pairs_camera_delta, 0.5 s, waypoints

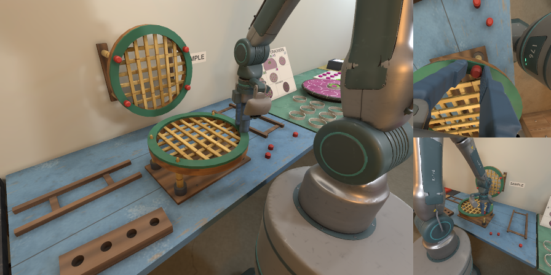R 128 -33 730, 1 85 53, 17 52 -83, 31. Base. Camera 516, 0 -84 -54

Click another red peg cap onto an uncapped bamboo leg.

position x=+14 y=-34 z=-14 rotation rx=+0.0 ry=+0.0 rz=+0.1 | base forward=+0 left=+0 turn_left=+0.0
